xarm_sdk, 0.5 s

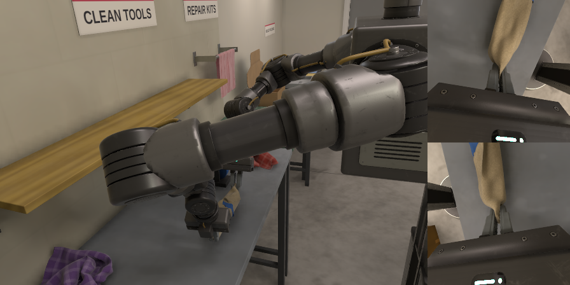R 470 -140 50, -2 38 -92, 100 6 0, 7. L 448 109 52, 8 -40 -91, -98 -18 0, 4. Base. Camera 128 759 637, 38 -84 -38, -92 -38 -8
right.set_servo_cartesian([469.5, -139.5, 50.4, 179.9, -22.5, 93.6])
right.set_gripper_position(58)
left.set_servo_cartesian([448.1, 108.6, 51.9, -179.8, -24.1, -79.5])
left.set_gripper_position(31)
base.move(0.0, 0.0, 0.0)

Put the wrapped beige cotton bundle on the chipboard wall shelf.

right.set_servo_cartesian([472.8, -140.1, 94.7, 179.7, -23.8, 93.2])
right.set_gripper_position(47)
left.set_servo_cartesian([452.6, 108.4, 95.6, -179.7, -25.1, -80.1])
left.set_gripper_position(0)
